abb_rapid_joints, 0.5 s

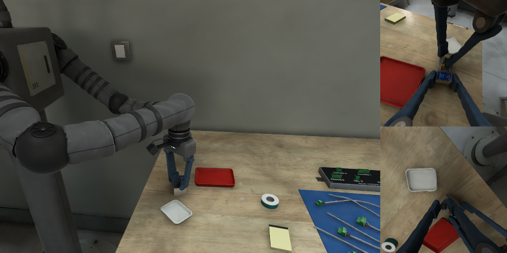R joints 66 39 -72 86 -145 111 143, 580 -238 47, 0 -1 -100, -71 71 -1, 18. L joints 45 -3 -43 63 -142 84 -77, 579 -178 24, 1 -71 -71, -100 -1 0, 39. Camera 573 -866 528, 6 91 -41, 100 -6 0
T_ROB_R: MoveAbsJ [66.2,38.8,-72.4,86.2,-144.9,111.2,143.3], vmax, fine, tool0;
T_ROB_R: g_MoveTo 18.3;
T_ROB_L: MoveAbsJ [44.6,-3.3,-42.7,63.4,-142.4,83.7,-76.7], vmax, fine, tool0;
T_ROB_L: g_MoveTo 39.3;

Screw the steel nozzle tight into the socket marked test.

T_ROB_R: MoveAbsJ [74.1,39.2,-84.2,83.6,-133.8,101.9,78.5], vmax, fine, tool0;
T_ROB_R: g_MoveTo 18.0;
T_ROB_L: g_MoveTo 26.5;
